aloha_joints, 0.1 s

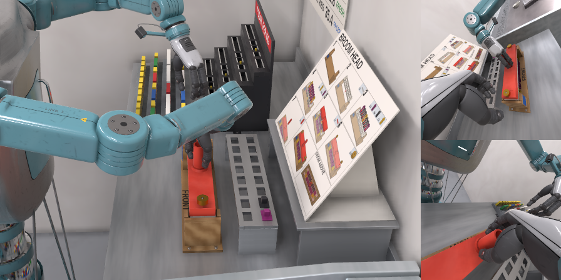R joints 84 12 -81 58 112 -79 -77, 509 -14 133, 0 0 -100, -47 88 0, 35, tips 15 22 124, 24 71 125, 6 71 126. L joints 88 58 -77 111 86 -59 1, 487 186 213, 0 0 -100, -62 79 0, 40, tips 15 -19 124, 24 -74 125, 6 -74 125. Torso joints 322. Base. Camera 460 -1185 899, 5 85 -52, 100 -5 2
[1.528, 1.009, -1.348, 1.945, 1.507, -1.037, 0.024, 0.42, 0.015, -0.019, 0.124, 0.024, -0.074, 0.125, 0.006, -0.074, 0.125, 1.466, 0.212, -1.411, 1.013, 1.958, -1.383, -1.346, 0.36, 0.015, 0.022, 0.124, 0.024, 0.071, 0.125, 0.006, 0.071, 0.126, 0.322, 0.000, 0.000, 0.000]

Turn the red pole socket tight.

[1.528, 1.009, -1.348, 1.945, 1.507, -1.037, 0.024, 0.42, 0.015, -0.019, 0.124, 0.023, -0.073, 0.125, 0.006, -0.074, 0.125, 1.467, 0.207, -1.410, 1.002, 1.958, -1.386, -1.351, 0.36, 0.014, 0.021, 0.124, 0.024, 0.072, 0.126, 0.006, 0.071, 0.125, 0.322, 0.000, 0.000, 0.000]
